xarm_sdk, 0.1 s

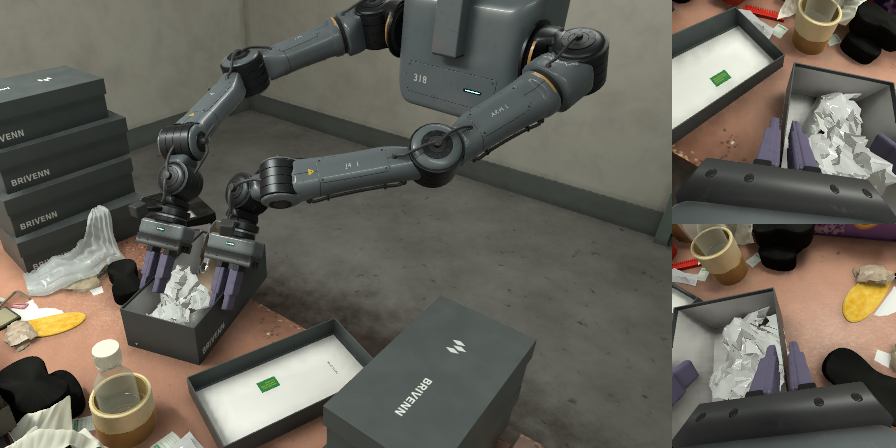R 740 -203 72, 58 25 -78, 40 -91 0, 17. L 679 -68 71, 58 25 -78, 40 -92 0, 15. Base. Camera 1142 624 729, -64 -57 -51, -68 74 2
right.set_servo_cartesian([740.1, -203.2, 72.1, 179.8, -39.2, 23.9])
right.set_gripper_position(157)
left.set_servo_cartesian([679.4, -68.4, 71.5, -179.9, -39.2, 23.6])
left.set_gripper_position(139)
base.move(0.0, 0.0, 0.0)

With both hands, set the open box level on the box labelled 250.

right.set_servo_cartesian([739.9, -203.2, 72.3, 179.9, -39.1, 23.9])
right.set_gripper_position(114)
left.set_servo_cartesian([679.5, -68.3, 71.6, -179.9, -39.1, 23.6])
left.set_gripper_position(111)
base.move(0.0, 0.1, 0.0)
